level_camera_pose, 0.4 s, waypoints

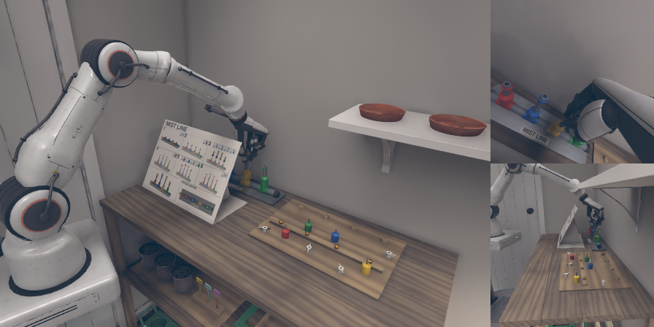R 14 490 1145, -1 100 1, 64 0 77, 4, tips 21 53 177, 34 79 178, 9 78 178, -14 59 80, -31 59 72. Base. Camera 639, 1 41 91, 100 -2 0
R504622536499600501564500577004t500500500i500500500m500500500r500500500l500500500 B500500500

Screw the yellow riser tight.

R503623536500600500585500553000t502514496i498492497m500493497r500502499l501500500
